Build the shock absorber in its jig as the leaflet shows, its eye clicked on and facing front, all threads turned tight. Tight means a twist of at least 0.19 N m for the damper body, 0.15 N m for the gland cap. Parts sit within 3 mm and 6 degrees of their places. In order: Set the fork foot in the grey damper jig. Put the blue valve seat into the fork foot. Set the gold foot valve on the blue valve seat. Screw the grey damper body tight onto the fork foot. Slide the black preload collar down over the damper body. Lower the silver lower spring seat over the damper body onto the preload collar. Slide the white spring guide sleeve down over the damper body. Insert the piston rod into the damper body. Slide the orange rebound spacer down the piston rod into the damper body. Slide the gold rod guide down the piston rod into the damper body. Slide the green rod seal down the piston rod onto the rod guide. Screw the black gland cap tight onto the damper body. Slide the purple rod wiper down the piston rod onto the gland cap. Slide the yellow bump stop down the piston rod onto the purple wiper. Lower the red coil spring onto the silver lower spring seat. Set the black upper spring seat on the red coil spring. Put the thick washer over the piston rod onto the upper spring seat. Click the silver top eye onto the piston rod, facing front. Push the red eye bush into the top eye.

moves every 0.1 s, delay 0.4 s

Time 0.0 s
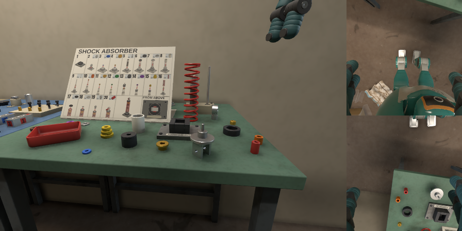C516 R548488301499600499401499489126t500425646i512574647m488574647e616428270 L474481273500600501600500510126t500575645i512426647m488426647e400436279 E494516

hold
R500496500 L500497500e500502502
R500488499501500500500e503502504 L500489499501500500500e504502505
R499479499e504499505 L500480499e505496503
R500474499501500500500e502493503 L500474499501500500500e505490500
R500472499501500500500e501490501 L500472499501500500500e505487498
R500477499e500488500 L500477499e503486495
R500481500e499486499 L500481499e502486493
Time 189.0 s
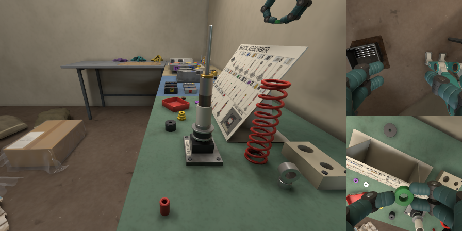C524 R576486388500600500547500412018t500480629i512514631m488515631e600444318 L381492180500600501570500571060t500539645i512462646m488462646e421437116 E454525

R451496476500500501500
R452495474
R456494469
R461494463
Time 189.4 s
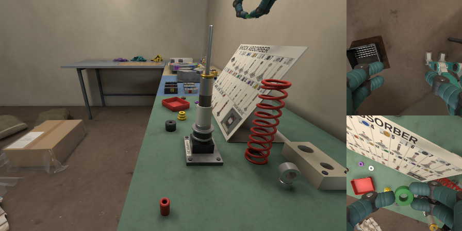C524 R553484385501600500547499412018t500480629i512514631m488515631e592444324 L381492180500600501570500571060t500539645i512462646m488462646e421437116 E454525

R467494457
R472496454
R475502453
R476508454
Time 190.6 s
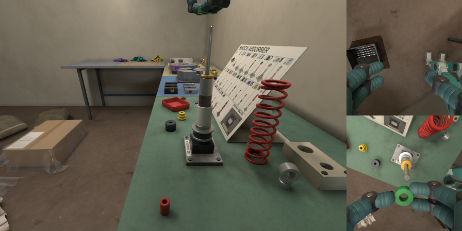C524 R515488339500600500547500412018t500480629i512514631m488515631e587441326 L381492180500600501570500571060t500539645i512462646m488462646e421437116 E454525

R503501501
R506502502501500500500
R509503502502500499500
R510503502
R507504501
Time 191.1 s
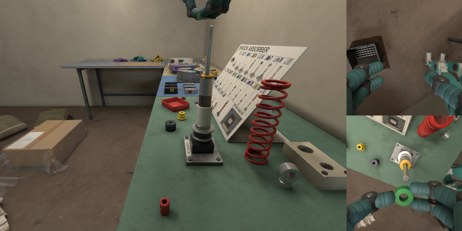C524 R514490339500600499547499412018t500480629i512514631m488515631e587442326 L381492180500600501570500571060t500539645i512462646m488462646e421437116 E454525

R504505501
R501506501
R500506500
R500506499
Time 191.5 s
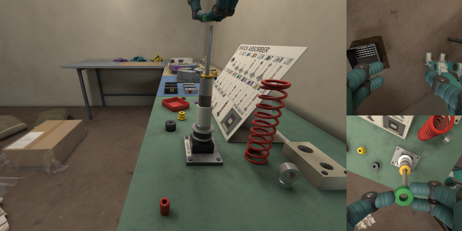C524 R518491339501600501546501411018t500480629i512514631m488515631e589442325 L381492180500600501570500571060t500539645i512462646m488462646e421437116 E454525

R500505500
R500504500
hold
hold
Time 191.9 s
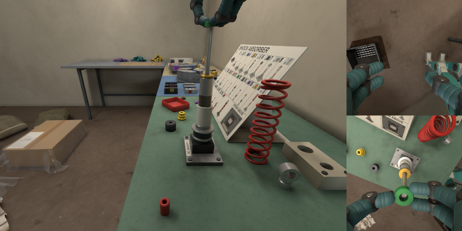C524 R519493340501600501546501411018t500480629i512514631m488515631e590443324 L381492180500600501570500571060t500539645i512462646m488462646e421437116 E454525

hold
R501501501t500501500i500498499m500498499
R501500501t500500499i500499500m500499500
R500500500t500499500i500502500m500502500
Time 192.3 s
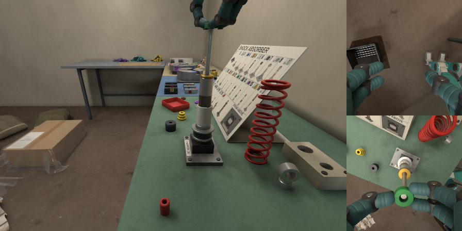C524 R519494340501600501546501411018t500480629i512514630m488515630e591443324 L381492180500600501570500571060t500539645i512462646m488462646e421437116 E454525

R500499500t500498500i500503500m500503500
R500496501t500496500i500504500m500504500
R500494502t500496500i500504500m500504500
R499494502499500501500t500498500i500506500m500505500
R499495502t500501500
Rt500501501
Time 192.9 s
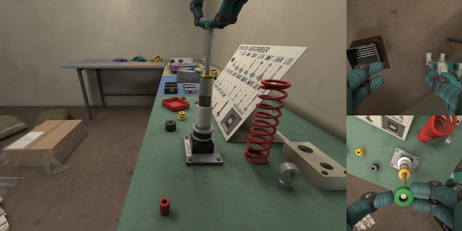C524 R519494340501600501546501411021t500478629i512516631m488517630e591443324 L381492180500600501570500571060t500539645i512462646m488462646e421437116 E454525

hold
R500500500
hold
Rt500506500i500496500m500496500
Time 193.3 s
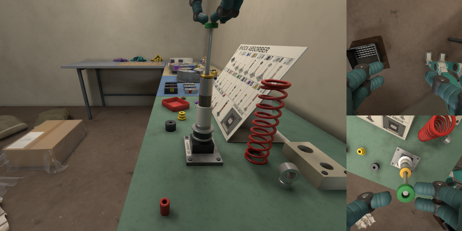C524 R518491340500600500547500411029t500475629i512521631m488521630e590442324 L381492180500600501570500571060t500539645i512462646m488462646e421437116 E454525

Rt500512500i500489500m500489500
Rt500503499i500498499m500499500
Rt500501500i500498500m500498500
Rt500501500i500495500m500495500
Rt500502500i500495500m500495500
Rt500504500i500495500m500495500
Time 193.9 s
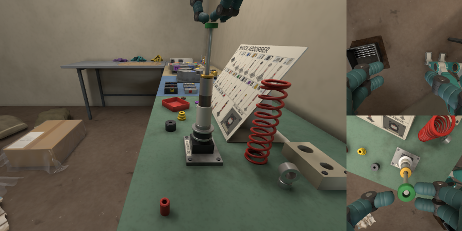C524 R518491341500600500546500411021t500481630i512519631m488519631e590442324 L381492180500600501570500571060t500539645i512462646m488462646e421437116 E454525

Rt500504500m500497500
Rt500501499i500499499m500499499
Rt500502500i500499500m500499500
Rt500500499m500499499
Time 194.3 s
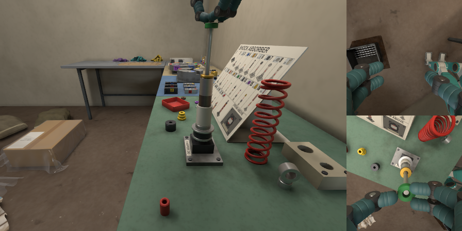C524 R518491341500600500547500411013t500484630i512514631m488514631e590442324 L381492180500600501570500571060t500539645i512462646m488462646e421437116 E454525

R500502500t500502498i500497499m500497499
R500505500t500501500i500499500m500499500
R500508500t500502499i500498499m500499499
R500511499t500500502i500502502m500502502
R500517499
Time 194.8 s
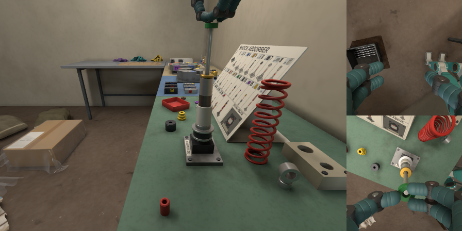C524 R518491341500600500547500411008t500487629i512511630m488512630e590442324 L381492180500600501570500571060t500539645i512462646m488462646e421437116 E454525

R501523500
R501528500t500499502i500503502
R501530499t500498503m500503503
R501530499
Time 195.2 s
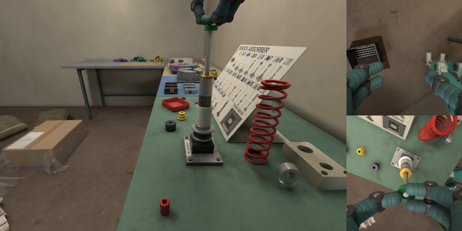C524 R518493340500600501547500411004t500488628i512509629m488509629e590443324 L381492180500600501570500571060t500539645i512462646m488462646e421437117 E454525

R501529499
R501525499i500503503m500503503
R501521499t500497503
R501516499m500504503
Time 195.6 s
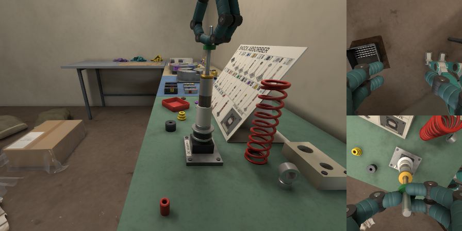C524 R518503340500600500546500411004t500489628i512510630m488510629e591445325 L381492180500600501570500571060t500539645i512462646m488462646e421437117 E454525

R501513500
R500511500
R500510499
Ri500502501
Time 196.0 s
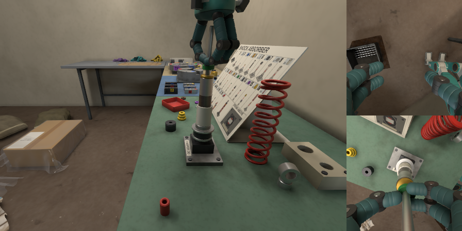C524 R518512340500600500546500411005t500489629i512511631m488511631e591446325 L381492180500600501570500571060t500539645i512462646m488462646e421437116 E454525

R501509500
hold
hold
R501508499t500492502i500507502m500507503
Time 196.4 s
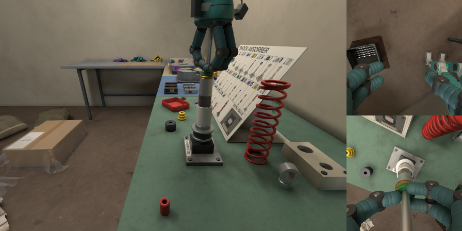C524 R518514340500600501546501411006t500488630i512511631m488511631e591447326 L381492180500600501570500571060t500539645i512462646m488462646e421437117 E454525

R501507500t500485503i500514501m500514502
R500505500t500483502i500516501m500516502
R501503500t500485502i500515501m500516502
R501500499t500499499i500506501m500513503
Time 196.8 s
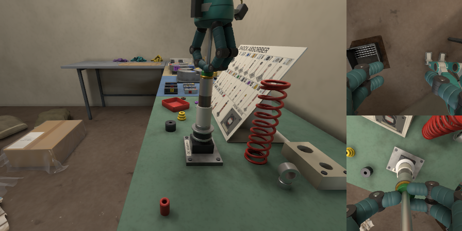C524 R518514340500600501546501411007t500488629i512511630m488512630e591447326 L381492180500600501570499571060t500539645i512462646m488462646e421437117 E454525

R500496499t500505498i500497500m500501500
R500494500i500494500m500494499
R500493500
R500496500m500495499
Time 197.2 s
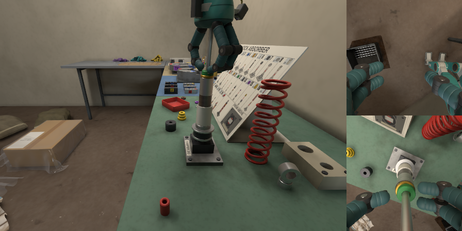C524 R518514340500600500546500411038t500471631i512527631m488526632e591447325 L381492180500600501570500571060t500539645i512462646m488462646e421437116 E454525

Rt500501500
hold
hold
hold
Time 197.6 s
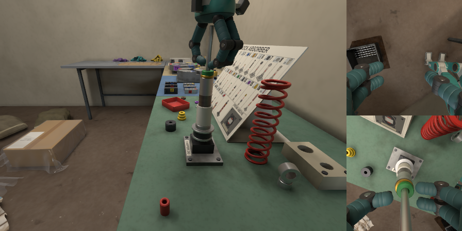C524 R519512340500600500546500411028t500477629i512522631m488523631e591446325 L381492180500600501570500571060t500539645i512462646m488462646e421437116 E454525

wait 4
Rt500498503i500502502m500502502
Rt500488511i500513511m500513511
Rt500468518i500532517m500532517
Rt500458514i500540514m500540514
Rt500463506i500535506m500535506
Rt500475498
Ri500513498m500513498
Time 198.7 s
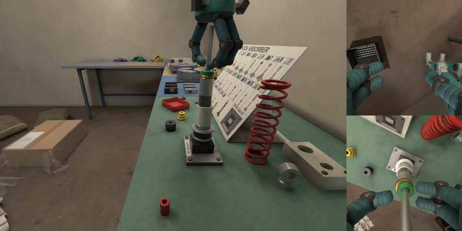C524 R518512340500600500546500411033t500475633i512525635m488525634e591446325 L381492180500600501570500571060t500539645i512462646m488462646e421437116 E454525

hold
hold
R500495500t500511500i500492499m500492499
R500488500t500513501i500488500m500489500
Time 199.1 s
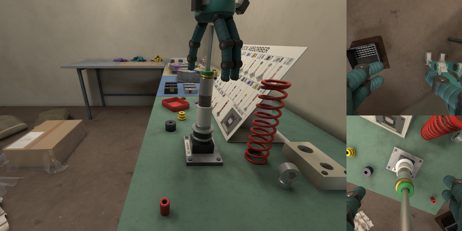C524 R518512340500600500546500411115t500433648i512565649m488565648e591446325 L381492180500600501570500571060t500539645i512462646m488462646e421437116 E454525

R499476500t500512500i500490499m500489500
R500466500t500508499i500490499m500489499
R500457501t500506499i500490499m500489499
R499452500t500505500i500488500m500489500e496489498
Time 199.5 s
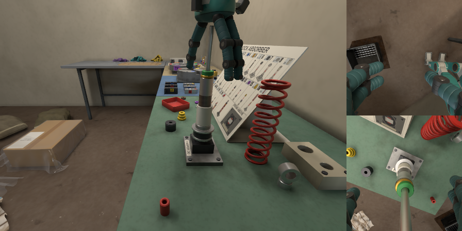C524 R519511340500600500546500411126t500427646i512572647m488571647e591446325 L381492180500600501570500571060t500539645i512462646m488462646e421437116 E454525

R497451497t500505500i500488500m500487500
R493454492500498500500t500506500i500487500m500487500
R486464480499492500500t500508500i500488500m500488500
R478474470499487500500t500509500i500489500m500495500
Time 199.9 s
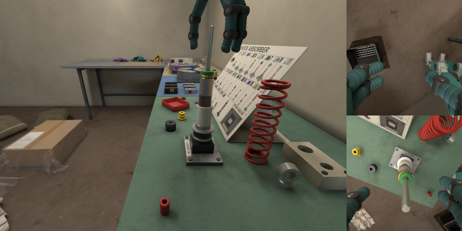C524 R519497340500600501546500411098t500441645i512557646m488556646e591444324 L381492180500600501570500571060t500539645i512462646m488462646e421437116 E454525

R474489464500485499500t500509500i500495500m500495500
R472503462500484500500t500509500i500496500m500496500
R472513462500484500500t500509500e475495508
R473517463500485500500t500500499i500497500m500497500
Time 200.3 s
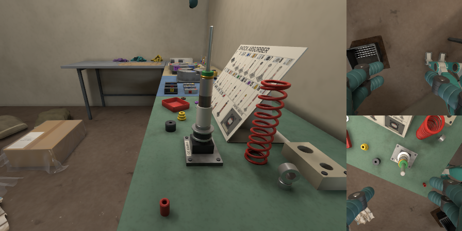C524 R515478335499600500551500414077t500448645i512542646m488541646e586440325 L381492180500600501570500571060t500539645i512462646m488462646e421438116 E454525

R475517466499486500500t500503500i500495500m500495500
R479515471499488501500t500501500i500499500m500499500
R486511480499492501500t500506500i500498500m500498500
R491507488500495500500t500503500i500502500m500502500
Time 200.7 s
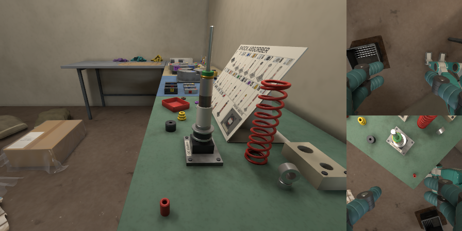C524 R504477319500600501570500429060t500459646i512536647m488537646e575437329 L381492180500600501570500571060t500539645i512462646m488462646e421437116 E454525

R496504494
hold
R500500500499500501500
hold
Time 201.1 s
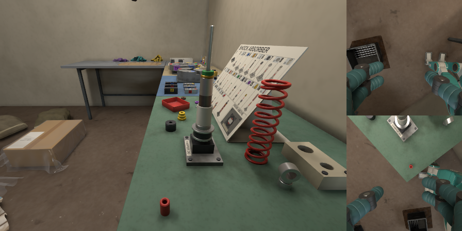C524 R495483307500600500581500442055t500462645i512533647m488534647e564437331 L381492180500600501570500571060t500539645i512462646m488462646e421437116 E454525

hold
hold
B501501499
B501502496
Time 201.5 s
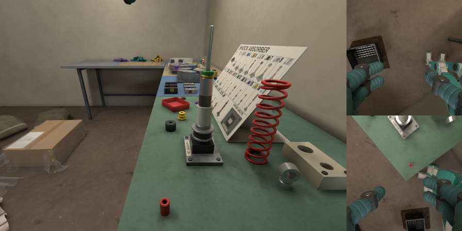C524 R494484305500600500583500444055t500463645i512535647m488535646e563437331 L381492180500600501570500571060t500539645i512462646m488462646e421437116 E454525

B502504493
B503506491
B504507489
B505509486
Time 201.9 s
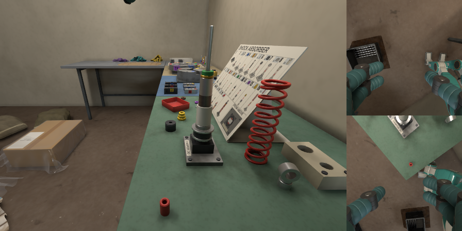C524 R494484305499600500583500444055t500463645i512535647m488535646e563437332 L381492180500600501570500571060t500539645i512462646m488462646e421437116 E454525

B506510484
B507512481
B508513478
B508515476
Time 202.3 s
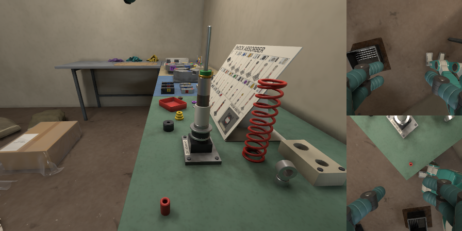C524 R494484305499600500583500444055t500463645i512535647m488535646e563437332 L381492180500600501570500571060t500539645i512462646m488462646e421437116 E454525

B509517474
B510518471
B511519469
B512520467
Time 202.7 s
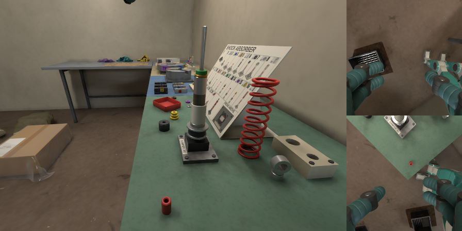C524 R494484305499600500583500444055t500463645i512535647m488535646e563437332 L381492180500600501570500571060t500539645i512462646m488462646e423437116 E454525

B513522465
B514523462
B515524460
B515526458
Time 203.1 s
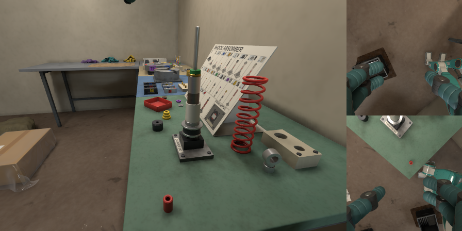C524 R494484305499600500583500444055t500463645i512535647m488535646e563437332 L381492180500600501570500571060t500539645i512462646m488462646e421437116 E454525

B516527457
B516528455
B517529453
B518530451
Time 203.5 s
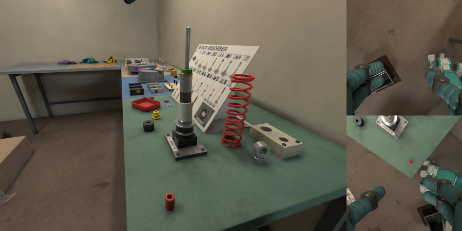C524 R494484305499600500583500444055t500463645i512535647m488535646e562437333 L381492180500600501570500571060t500539645i512462646m488462646e424437115 E454525

B519531449
B520532447
B520533446
B521534445
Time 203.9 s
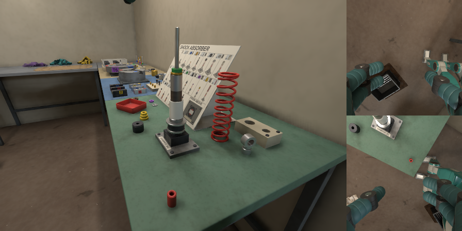C524 R494484305499600500583500444055t500463645i512535647m488535646e562437333 L381492180500600501570500571060t500539645i512462646m488462646e425437115 E454525

B521535443
B522535442
B522536441
B522536440
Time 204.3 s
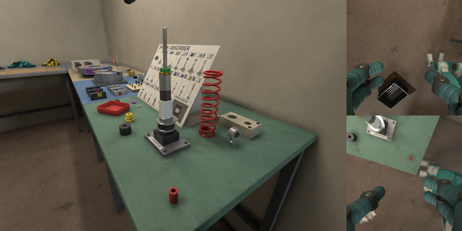C524 R494484305499600500583500444055t500463645i512535647m488535646e563437331 L381492180500600501570500571060t500539645i512462646m488462646e421437116 E454525

B523537439
B523538438
B524538437
B524538437
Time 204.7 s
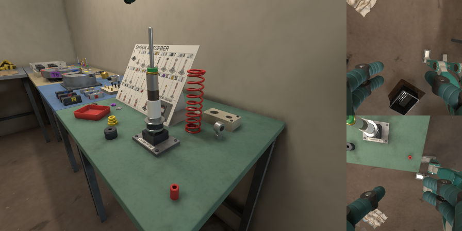C524 R494484305499600500583500444055t500463645i512535647m488535646e562437333 L381492180500600501570500571060t500539645i512462646m488462646e426437115 E454525

B524539437
B524539436
B525539435
B525539435
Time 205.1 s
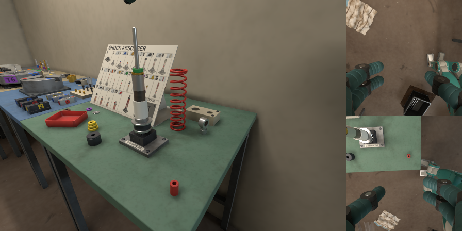C524 R494484305499600500583501444055t500463645i512535647m488535646e562438333 L381492180500600501570500571060t500539645i512462646m488462646e426437115 E454525

B524539435
B524539435
B525540435
B525540435
